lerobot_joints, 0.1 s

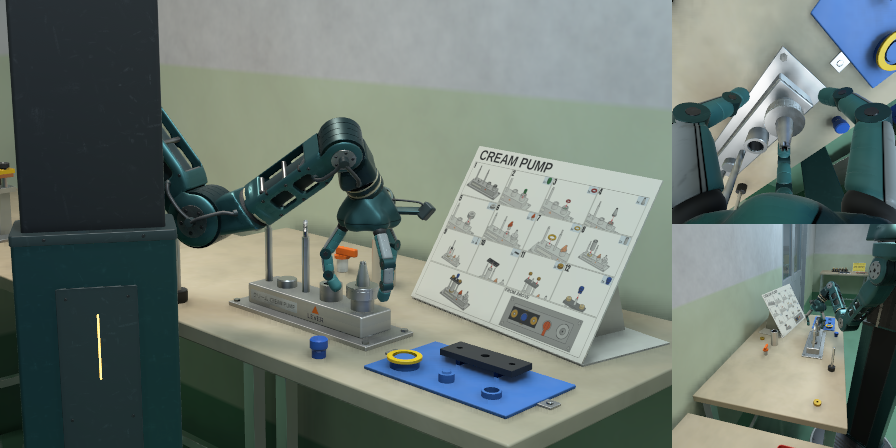R joints 123 30 96 41 -108 125, -107 -421 936, 0 -1 -100, -66 75 -1, 89, tips 0 -54 153, 46 27 152, -44 26 152. Torso joints 683. Base. Camera -1694 -35 1397, 96 -20 -22, -21 -98 0
{"j1.pos": 122.5, "j2.pos": 30.3, "j3.pos": 95.9, "j4.pos": 40.7, "j5.pos": -107.6, "j6.pos": 125.4, "grip.pos": 60, "thumb_x.pos": 0.0, "thumb_y.pos": -53.6, "thumb_z.pos": 152.7, "index_x.pos": 46.0, "index_y.pos": 26.5, "index_z.pos": 152.5, "middle_x.pos": -44.3, "middle_y.pos": 25.6, "middle_z.pos": 152.1, "t1.pos": 683.0, "forward.pos": 0.0, "left.pos": 0.0, "turn_left.pos": 0.0}

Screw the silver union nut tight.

{"j1.pos": 122.6, "j2.pos": 30.0, "j3.pos": 96.5, "j4.pos": 40.8, "j5.pos": -108.0, "j6.pos": 125.6, "grip.pos": 61, "thumb_x.pos": 0.0, "thumb_y.pos": -53.6, "thumb_z.pos": 152.7, "index_x.pos": 46.5, "index_y.pos": 26.2, "index_z.pos": 152.5, "middle_x.pos": -45.6, "middle_y.pos": 26.3, "middle_z.pos": 152.1, "t1.pos": 683.0, "forward.pos": 0.1, "left.pos": 0.0, "turn_left.pos": 0.0}
